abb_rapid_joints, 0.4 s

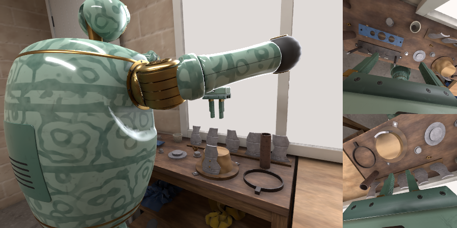R joints 115 50 -99 110 -116 111 -145, 467 -236 210, -1 -2 -100, 20 98 -3, 32. L joints 127 29 -104 94 147 -107 96, 501 125 283, 0 0 -100, 0 -100 0, 110. Torso joints 277. Base. Camera -249 -481 371, 81 55 -19, 55 -83 -7
T_ROB_R: MoveAbsJ [114.9,50.4,-98.9,110.4,-116.1,110.6,-144.9], vmax, fine, tool0;
T_ROB_R: g_MoveTo 31.6;
T_ROB_L: MoveAbsJ [126.8,28.7,-103.7,94.1,147.3,-107.2,96.3], vmax, fine, tool0;
T_ROB_L: g_MoveTo 110.0;
Set_torso [276.7];
Set_base [0.0,0.0,0.0];

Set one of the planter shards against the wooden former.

T_ROB_R: MoveAbsJ [112.0,45.7,-99.6,98.5,-118.7,113.3,-126.5], vmax, fine, tool0;
T_ROB_L: MoveAbsJ [126.7,28.7,-103.7,94.0,147.3,-107.2,96.3], vmax, fine, tool0;
Set_base [0.1,-0.1,0.0];
